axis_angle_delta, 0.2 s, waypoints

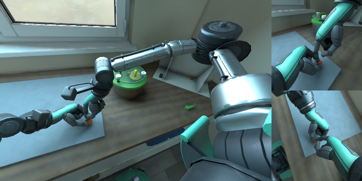R 388 -75 68, -46 -4 -89, 80 42 -43, 0, tips 33 78 95, 28 110 121, 5 40 64, -10 38 59, -22 38 54. L 430 -32 28, -37 -47 -80, -78 63 -1, 6, tips 16 -33 124, 15 -62 125, 6 -45 63, -10 -43 56, -22 -41 51. Base. Head -35 35. Camera 160 -50 449, 54 -47 -70, -56 -82 12

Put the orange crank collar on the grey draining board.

right position: 0.3 0.1 0.8; rotation: 0.04 -0.01 -1.00 0.2; index: -0.1 0.2 -0.1; middle: 0.0 0.0 0.0; ring: 0.0 0.0 0.0; little: 0.0 0.0 0.0
left position: 0.0 0.0 0.0; gripper: 0.0; thumb: 0.2 -1.4 -0.4; index: 0.3 1.6 -0.5; middle: 0.0 0.0 0.0; ring: 0.0 -0.1 0.0; little: 0.0 0.0 0.0
